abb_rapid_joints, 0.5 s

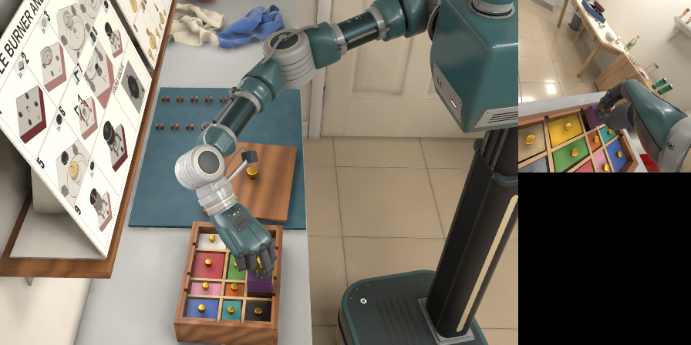R joints 76 -3 -89 47 126 -71 -84, 521 214 121, -10 16 -98, -52 83 19, 4, tips 15 39 124, 24 56 125, 6 60 126, -10 40 61, -20 37 57. Torso joints 745. Base. Camera 647 893 1043, -13 -70 -70, -98 19 0
MoveAbsJ [76.1,-2.7,-88.9,47.5,126.5,-70.5,-83.8], vmax, fine, tool0;
g_MoveTo 4.1;
Set_thumb [15.0,38.8,124.4];
Set_index [23.9,56.4,125.0];
Set_middle [6.1,59.5,125.9];
Set_ring [-9.5,39.7,60.9];
Set_little [-19.7,37.4,56.8];
Set_torso [744.9];
Set_base [0.0,0.0,0.0];

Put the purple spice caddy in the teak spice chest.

MoveAbsJ [74.8,-3.2,-88.9,46.2,125.8,-70.3,-84.9], vmax, fine, tool0;
g_MoveTo 0.0;
Set_thumb [15.9,49.9,120.7];
Set_index [23.3,52.7,124.0];
Set_middle [5.9,53.1,123.1];
Set_ring [-9.7,39.8,60.4];
Set_little [-19.0,37.8,56.8];
